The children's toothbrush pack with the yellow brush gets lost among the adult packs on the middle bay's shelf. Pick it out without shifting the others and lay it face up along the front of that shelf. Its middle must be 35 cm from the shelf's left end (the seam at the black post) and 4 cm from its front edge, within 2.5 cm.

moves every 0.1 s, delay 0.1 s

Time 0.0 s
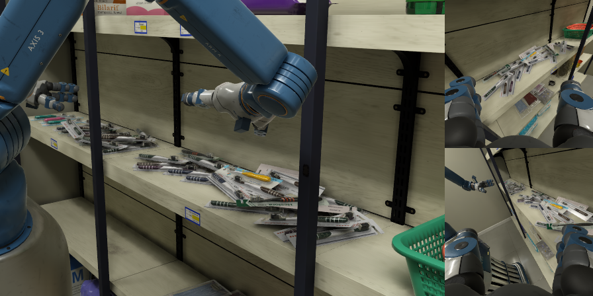C513 R505536477465532588591533524115t500428616i515570617m485570617e463474410 L392552606597523503500511401115t500572616i515429617m485429617e341479556

hold
R500502500 L500502500
R500509500e500509500 L500509500e500509500
R500517500e499518500 L500517500e500518500
R500523500e500523500 L500523500e500523500
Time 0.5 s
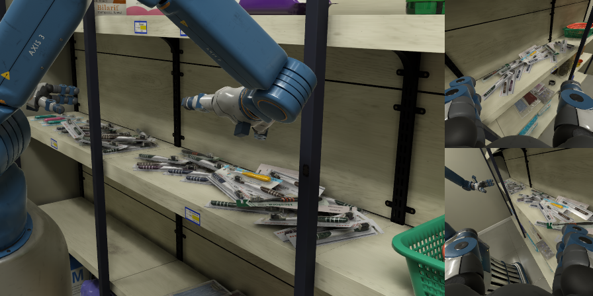C513 R505541477465532588591534524115t500428616i515570617m485570617e464478410 L392556606597523503500511401115t500572616i515429617m485429617e341484556

R500525500e502523500 L500526500e500524502
R500524499e501522500 L499524500e500523502
R500521499e500521500 L499521500e500521500
R499520500e500521500 L500520499e500520500
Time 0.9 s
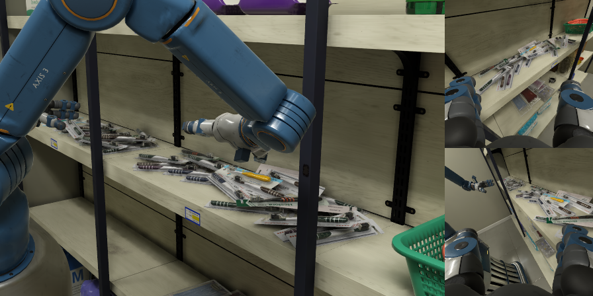C513 R505550477465532588591533524115t500428616i515570617m485570617e464486410 L392566607597523503500511401115t500572616i515429617m485429617e341491557

R499518500e499519500 L500518499e500519498
R500511500e497515500 L500511500e500514496
R500503500
hold
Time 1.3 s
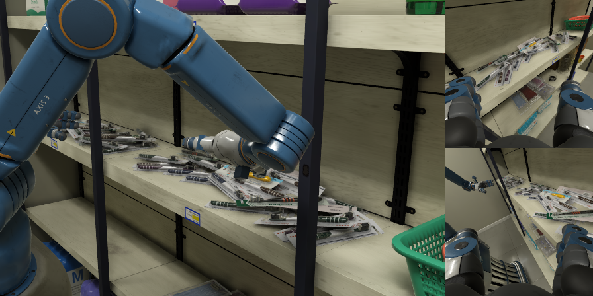C513 R505557477465532588591534524115t500428616i515570617m485570617e464494410 L392572606597523503500511401115t500572616i515429617m485429617e341499556

hold
hold
hold
R501504509499501500500t500504500i500495500m500495500 L510501499499499501500t500496500i500505500m500505500
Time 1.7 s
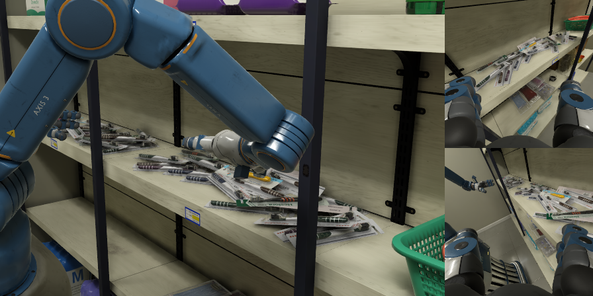C513 R505556477465532588591534524115t500428616i515570617m485570617e463494410 L392572606597523503500511401115t500572616i515429617m485429617e341499556

R503507519497503500500t500510500i500489500m500489500 L521503498497498503500t500489500i500511500m500511500
R505510528495505500500t500511500i500489500m500489500 L533505498495496505500t500488500i500512500m500512500
R506513534494507500500t500511499i500490499m500490499 L540505498494495507500t500489499i500511499m500511499
R506515539492509501500t500510499i500490499m500490499 L545505497493494509500t500490499i500510499m500510499
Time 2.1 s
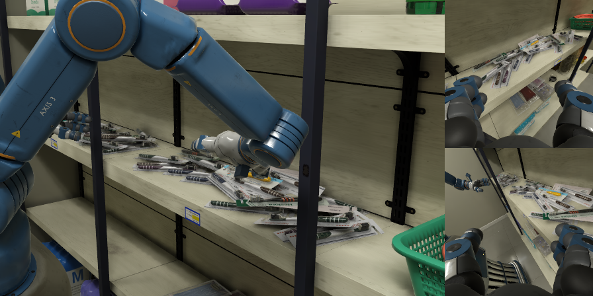C513 R507560486470537588592535517099t500438616i515560618m485560618e465495412 L403573606596529506504506400099t500562616i515440618m485440618e344498555

R507514541490510501500t500511500i500489500m500489500 L547506497492493510500t500489500i500511500m500511500
R508513541489511500500t500511500i500488500m500488500 L548506496490492511500t500488500i500512500m500512500
R508513540489512500500t500512500i500488500m500488500 L548505497490491511500t500488500i500512500m500512500
R508511538489512500500t500511500i500488500m500488500 L546504497490491511500t500488500i500512500m500512500
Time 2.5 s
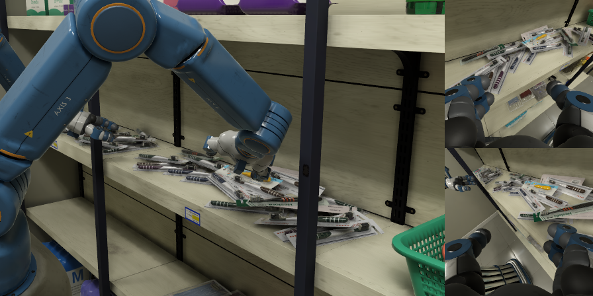C513 R510566504483549585593537498076t500450616i515548618m485548618e468495419 L424576605589544511515494401074t500549616i515452617m485452617e351495553

R508510536489512500500t500512500i500488500m500488500 L544504497490492512500t500488500i500512500m500512500
R508510535489512500500t500512500i500488500m500488500 L543504497491492512500t500488500i500512500m500512500
R509510536489512501500t500512500i500488500m500488500 L544504498491491511500t500488500i500512500m500512500
R510509536489512501500t500513500i500488500m500488500 L544504498490491511500t500488500i500512500m500512500
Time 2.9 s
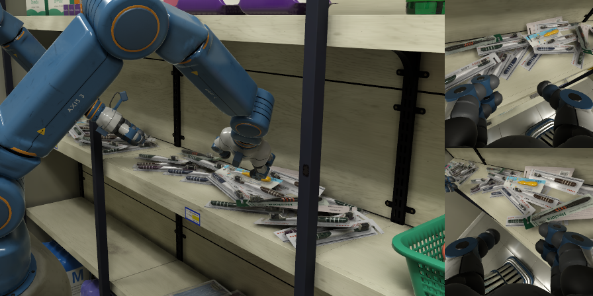C513 R513571520497563578590535476050t500463616i515535618m485535618e469496429 L443578603579560514529483406048t500536616i515465618m485465618e360494553

R510509537489512500500t500507498i500495499m500495499 L544504498490492511500t500493498i500505499m500505499
R512509539489512500500t500502500i500498500m500498500 L545503497490492511500t500498500i500502500m500502500
R514509542490510500500t500502499i500498499m500498499 L546503497490491511500t500498499i500502499m500502499
R515509543494506500500t500510496i500491497m500491497 L548503497490491511500t500490496i500509497m500509497
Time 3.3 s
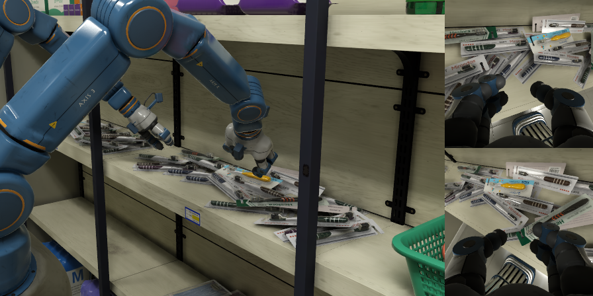C513 R518575537508574566584530455034t500471616i515528617m485528617e468497448 L463579603566574512543476413033t500528616i515472617m485472617e379496551

R517509542t500502500i500498500m500498500 L550503497490491511500t500499500i500502500m500502500
R519509540t500503499i500497499m500497499 L551502496491492510500t500496499i500504499m500504499
R520509539t500509496i500492497m500492497 L550502496492493509500t500490496i500508497m500508497
R519507537t500500501i500499500m500499500 L545501497494494507500t500499500i500501500m500501500
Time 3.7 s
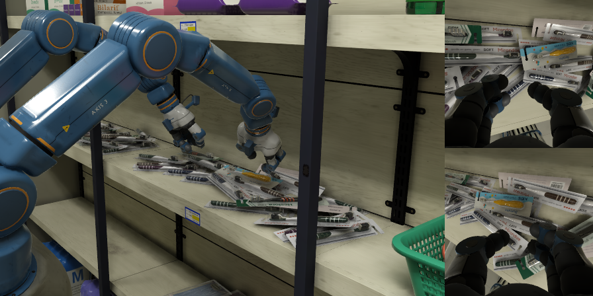C513 R527579558510577563582529451023t500477614i515523616m485523616e470512471 L487581602550586507559472424021t500522614i515478616m485478616e410509544

R517506533t500505498i500495498m500495498 L540501498496496504500t500495498i500505499m500505499
R514504526t500494503i500504502m500504502 L533500498498498501500t500507503i500495502m500495502
R512503519 L525500498i500496502m500496502
R508501512 L516499498
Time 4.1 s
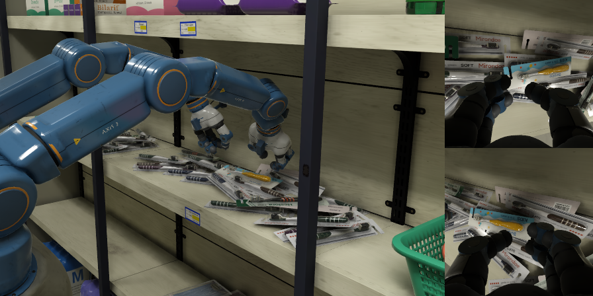C513 R533582569510577563582529451021t500478614i515521616m485521616e472525480 L501582601546589505563472427020t500521614i515479616m485479616e420522544

R505500506 L508499499
R502499502 L504499500
L501499499500500500500
R500499500
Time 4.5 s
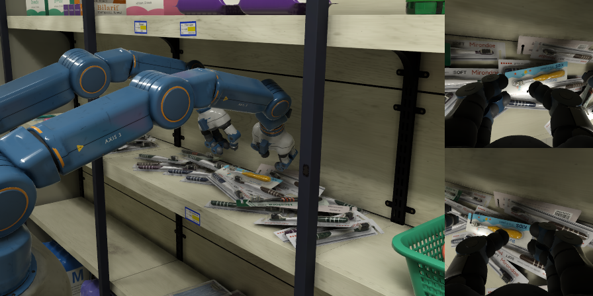C513 R535582572510577563582529451027t500474616i515524617m485524617e473533484 L505582601546588506563472427027t500526615i515476617m485476617e423528545

hold
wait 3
L499499500
R499499499
L499499500
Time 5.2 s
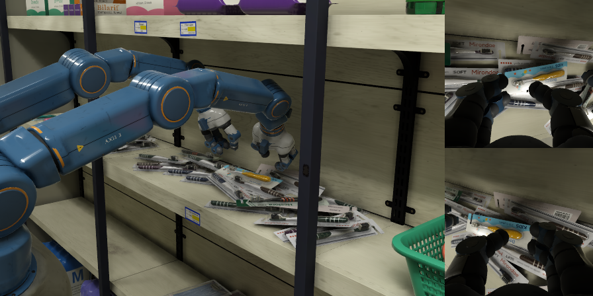C513 R535582572511577563582529451027t500474616i515524617m485524617e473532484 L505582601546588506563472427027t500526616i515476617m485476617e423527545

hold
hold
R499505503 L502504499
R498511505 L504510499
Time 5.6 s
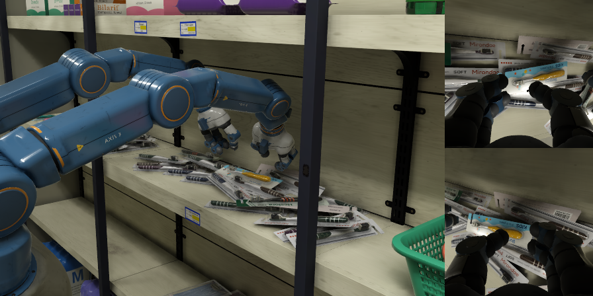C513 R534583572511577563583529451027t500474616i515524617m485524617e473533484 L505582600546588506563472427027t500526616i515476617m485476617e423528545

R497515507 L506515499
R497515507 L506516499
R497514506 L505514499
R497512505501501499500 L504511499
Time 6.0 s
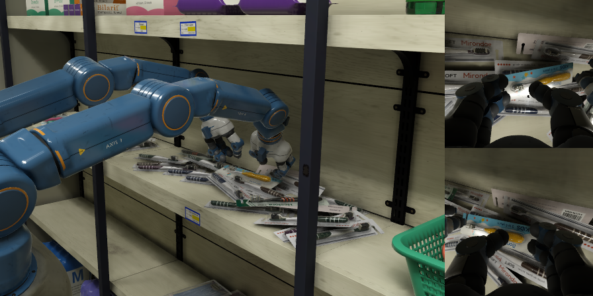C513 R534589575511577563583529451027t500474616i515524617m485524617e473537486 L507588600546589505563472427027t500526616i515476617m485476617e424532546

R498508504 L503508499
R498505503500500500500t500502500i500498500m500498500 L502506499t500498500i500503500m500503500
R498504501t500505500i500496500m500496500 L502503499t500496500i500505500m500505500
R499502500 L501502499
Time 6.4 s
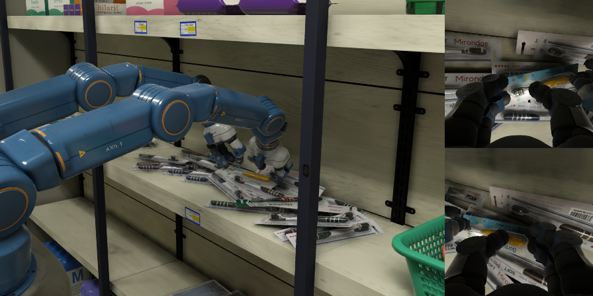C513 R533593577511576563582529451025t500476616i515523617m485523617e473540487 L509592600546588506563472427024t500524616i515478617m485478617e425536546

R499500500t500505500i500496500m500496500 L500501499t500496500i500505500m500505500
Rt500504500i500496500m500496500 Lt500496500i500504500m500504500
Rt500501500i500499500m500499500 Lt500499500i500501500m500501500
Rt500503499i500498499m500497499 Lt500498499i500502499m500503499
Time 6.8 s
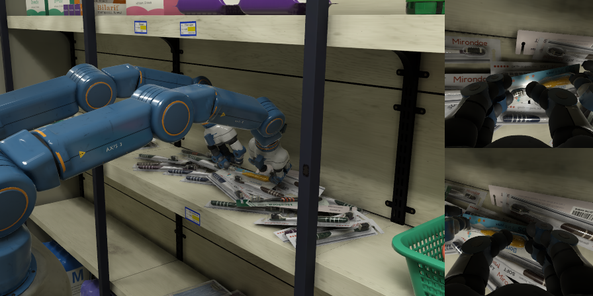C513 R533593577511576563582528451017t500480616i515519617m485520617e473540487 L509592600546588506563472427016t500520616i515482617m485481618e426536546

Rt500505498i500496499m500496499 Lm500503498
R499497500i500496498m500495498 L500498499
R499495500t500504498 L499495499t500499499i500501499
R499491500i500498499 L499491499t500499499i500501499
R498488499 L499488498t500498499i500502499m500503498
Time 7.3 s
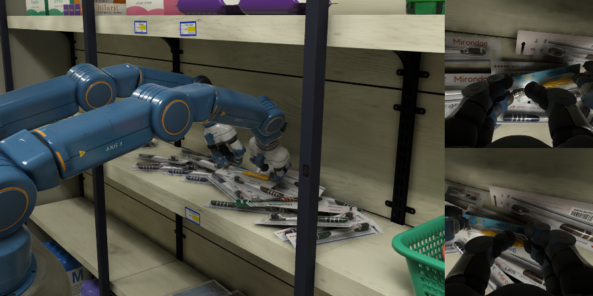C513 R533592577511576563582528451010t500485614i515516616m485519617e473539487 L509591600546589506563472427015t500519615i515483617m485481617e425536546

R497484499m500496498 L499484498m500504498
R495483499 L497482498t500498499i500502499
R493483499 L495483498
R492486499 L493486498
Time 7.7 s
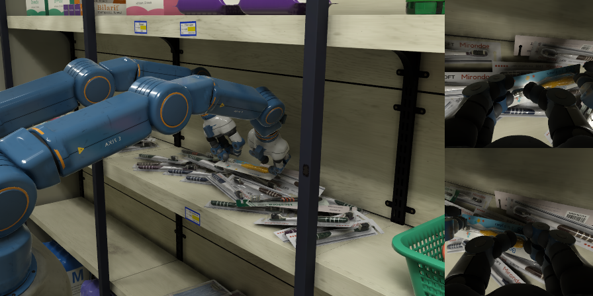C513 R532586576512576563582528451009t500486613i515515615m485518617e472535486 L508585600546589506563472427012t500518614i515485616m485481617e425532546

R492490500 L493490498
R493494500 L494494498
hold
R498498501
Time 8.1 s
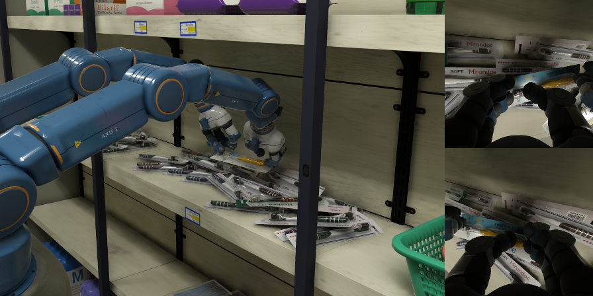C513 R529582576512577563582528451009t500486613i515515615m485518617e470529485 L505581599546589506563472427011t500517613i515485615m485481617e423526544

hold
hold
L500499499
hold
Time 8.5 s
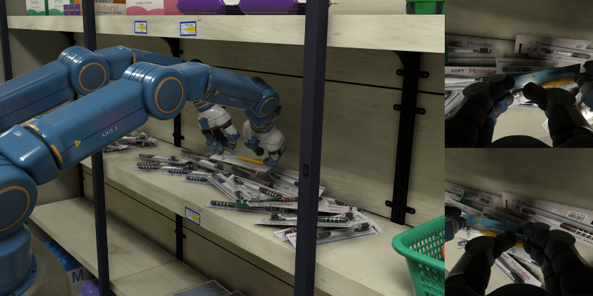C513 R529581576512577563582528451009t500486613i515515615m485518617e470529486 L505581599546589506563472427011t500517613i515485615m485481617e423526544

hold
R489499501500501501500 L491499500
R477498501499501501500 L480499501499501500500
R466497501498502502500 L469498502498502501500
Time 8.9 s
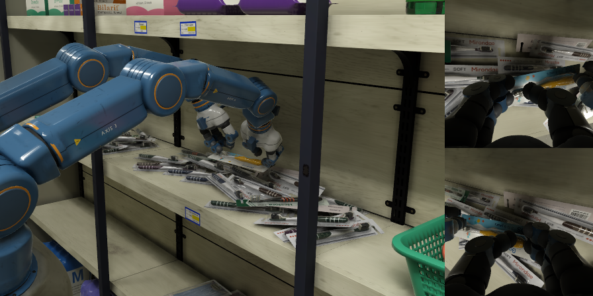C513 R525581576511577563582528450009t500486613i515515615m485518617e468524485 L501581600546589505562472427011t500517613i515485615m485481617e420521544

R459497501498503503500 L463498502497503502500
R454499502497504503500 L459500503496504503500e481478502
R452501502496504503500 L457503504496504503500
R450504502496504504500 L456505504496505503500
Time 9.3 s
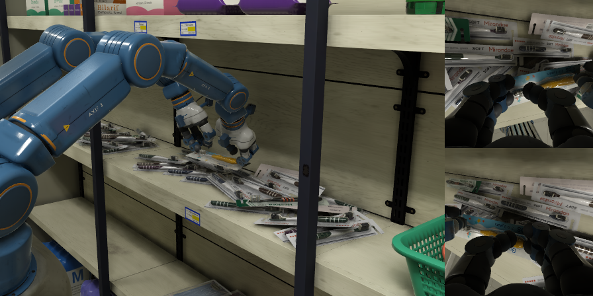C513 R509581576512580559578529445009t500486613i515515615m485519617e460515485 L486581601543590500560471425011t500517613i515485615m485481617e414514545

R450506502496505504500 L455507504495505504500
R451511502495505504500 L457512504495505505500
R455515502495505504500 L461518504495505504500
R464522502496504504500 L469524503495505503500
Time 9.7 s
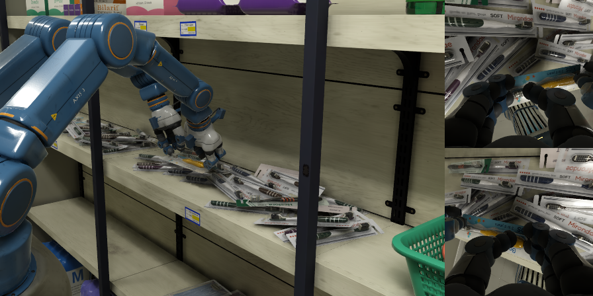C513 R486586577511585552572529437009t500486613i515515615m485519617e445506489 L466586603537592490556469423011t500517613i515485615m485481617e404508550

R474526501498503502500 L478527501
R486526501 L489527500498501501500
R493522500500500501500 L495523499
R497516500 L499517499
